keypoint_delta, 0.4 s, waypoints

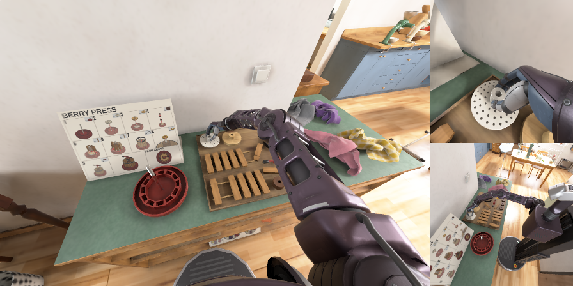R -26 531 534, -44 86 -24, -47 0 88, 22, tips 13 20 104, 21 55 105, 4 55 105, -8 34 51, -18 33 47. Base. Camera 1382, 0 74 68, 100 0 0

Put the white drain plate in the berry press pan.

R500462500493501513507501487t501518494i498490497m500491497r500500498l501500498 B500500500
